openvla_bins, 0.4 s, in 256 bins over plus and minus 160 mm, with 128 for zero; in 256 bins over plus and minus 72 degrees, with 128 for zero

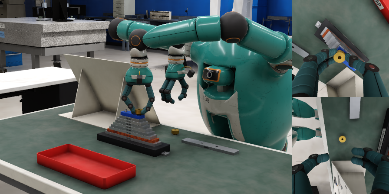R 109 18 1694, 0 98 22, -64 16 -75, 47, tips 0 -33 129, 12 32 131, -12 31 130. L -25 43 1523, -2 98 21, -100 -2 1, 16, tips 0 17 144, 12 -15 145, -12 -17 146. Base. Camera 499, 1 -98 -21

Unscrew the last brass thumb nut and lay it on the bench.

128 128 128 128 128 128 96 128 128 128 128 128 128 128 128 128 129 128 128 129 40 108 2 128 128 129 128 128 128 128 128 128 128 128 128
